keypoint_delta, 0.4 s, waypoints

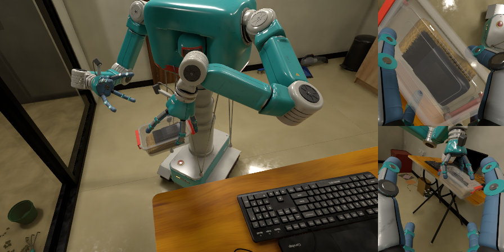R -258 395 626, 89 2 -46, -40 52 -76, 126, tips 0 -73 123, 72 0 123, 0 72 123, -72 0 123. L -68 436 459, -33 94 -4, -31 -6 95, 86, tips 0 50 122, 78 0 121, 0 -50 122, -78 0 121. Camera 565, -3 67 74, 100 4 0

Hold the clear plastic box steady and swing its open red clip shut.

R492520491493479487505516510 L464488528545501523459499544t500473497i500500500m500545486r500500500
